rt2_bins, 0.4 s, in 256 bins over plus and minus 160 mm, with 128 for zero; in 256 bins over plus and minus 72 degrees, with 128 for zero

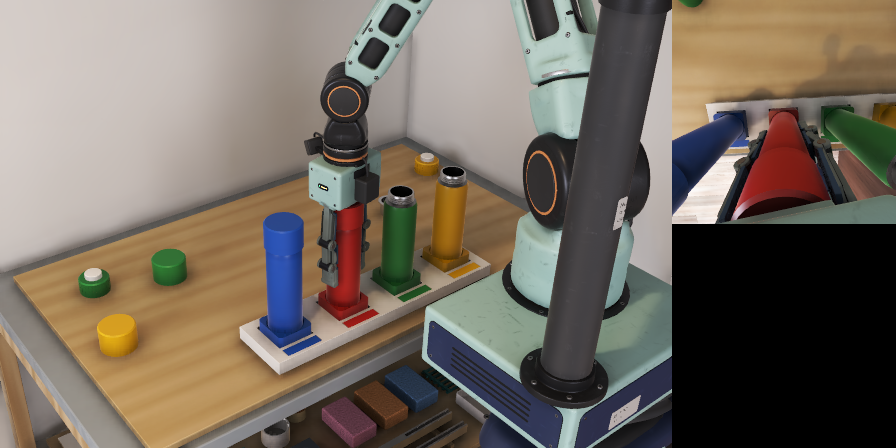R 387 54 113, 0 -1 -100, 21 -98 0, 50. Base. Camera -491 762 864, 67 -53 -52, -61 -79 1

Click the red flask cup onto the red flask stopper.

0 127 128 114 128 128 128 165 128 128 128
